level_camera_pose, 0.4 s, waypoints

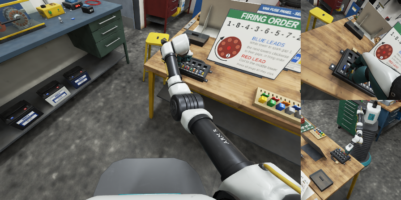R 191 471 629, 3 100 5, 54 -6 84, 0, tips 15 38 124, 16 57 126, 6 44 74, -10 40 66, -21 39 60. Base. Camera 531, 0 81 59, 100 0 0
R548618407503600505554494584000t500500500i500500500m500500500r500500500l500500500 B500500500

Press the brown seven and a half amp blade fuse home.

R549616410499600499554501584014t500489500i499512499m500500501l501500500
